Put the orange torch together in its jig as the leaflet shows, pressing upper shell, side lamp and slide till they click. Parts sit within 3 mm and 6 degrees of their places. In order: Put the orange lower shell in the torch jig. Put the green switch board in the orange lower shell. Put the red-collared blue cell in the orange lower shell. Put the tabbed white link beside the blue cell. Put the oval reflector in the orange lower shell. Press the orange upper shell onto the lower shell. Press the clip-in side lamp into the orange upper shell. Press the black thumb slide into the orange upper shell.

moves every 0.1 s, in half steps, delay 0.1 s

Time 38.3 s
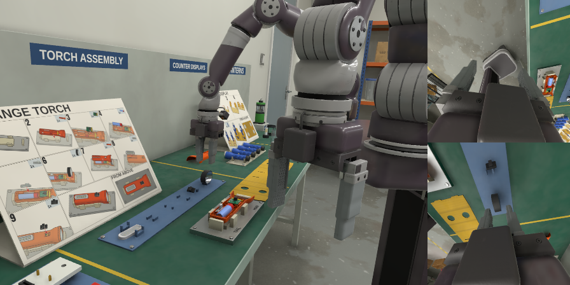C513 R497569484500600500411500545033e537455486 L533547345500600501437500578094e566434371

hold
hold
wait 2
R502500503
hold
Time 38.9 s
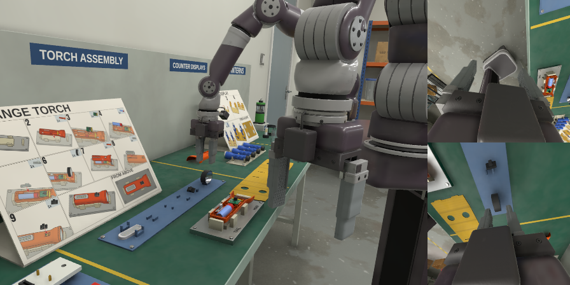C513 R497569484500600500411500545033e537455486 L533547345500600500437500578094e566434372

hold
hold
R507522496500496500500
R511546491500490500500
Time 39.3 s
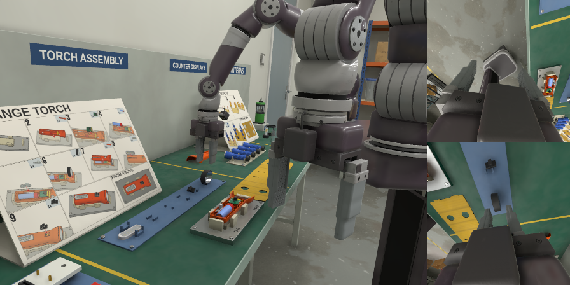C513 R497570484500600500411500545033e537455486 L533547345500600500437500578094e566434372

R509550495
R503538498
R503520501
hold
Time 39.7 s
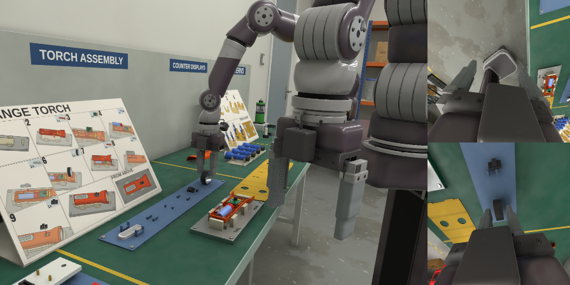C513 R498579483500600500409500541033e533461485 L533547345500600500437500578094e566434372

hold
R503498501500500500480
hold
hold
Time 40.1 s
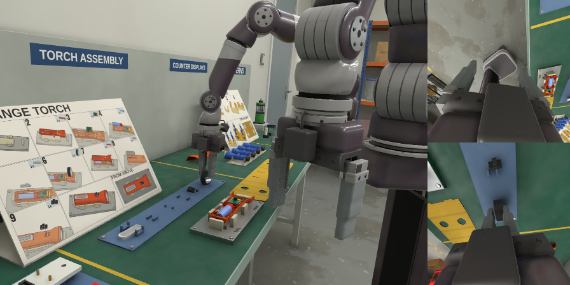C513 R499580483500600500409500541016e533462485 L533547345500600500437500578094e566434372

hold
hold
R501498502500500500496
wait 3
R507484492500492500500
R514470480500480500500
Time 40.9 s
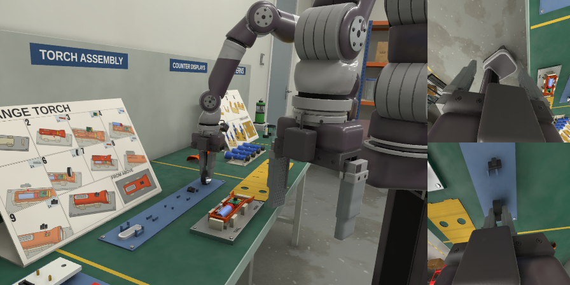C513 R499579483501600500409501541016e533462485 L533547345500600500437500578094e566434372

R527466459500456500500
R538472442500434500500
R543474434500422500500
R542476432500422500500
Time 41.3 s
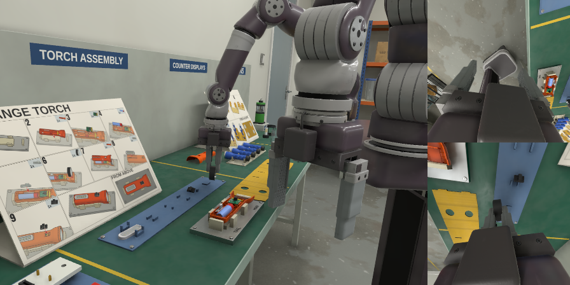C513 R505573473500600501400500505016e538456480 L533547345500600500437500578094e566434372

R542478432500424500500
R543480434499428498500
R544482431499426498500
R544486431497422499500
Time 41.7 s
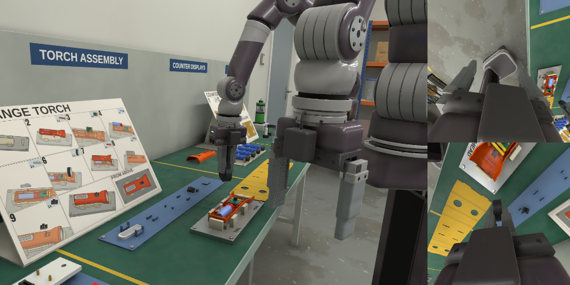C513 R513569459499600501412500452016e545451471 L533547345500600500437500578094e566434372

R541490435497422499500
R538492442498428501500
R527504459500452500500
R517516477499476498500
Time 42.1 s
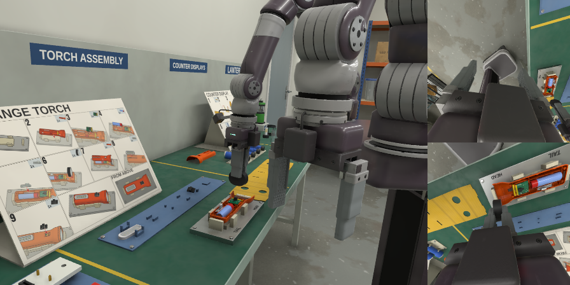C513 R522567446498600500449500414016e551449464 L533547345500600500437500578094e566434372

R508514491499490498500
hold
hold
hold
hold
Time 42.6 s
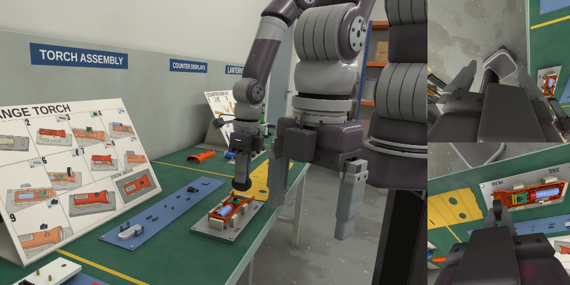C513 R523569444500600500455500411016e550451461 L533547345500600500437500578094e566434372

R505508497498498501500
R509518495
R507528496
R502532499
